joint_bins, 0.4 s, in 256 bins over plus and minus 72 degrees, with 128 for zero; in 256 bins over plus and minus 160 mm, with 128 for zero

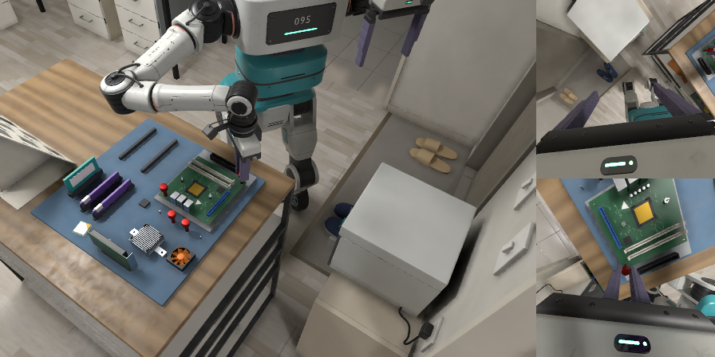R joints 71 59 -66 119 -94 101 147, 394 -260 72, 0 1 -100, -100 -1 0, 19. L joints 129 35 -86 103 128 -107 74, 347 136 327, 0 0 -100, 0 -100 0, 128. Torso joints 355. Base. Camera 1029 -497 903, -56 28 -78, 38 92 6

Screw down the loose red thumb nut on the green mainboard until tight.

128 128 128 128 128 127 132 0 128 128 128 128 128 128 128 255 128 128 128 128
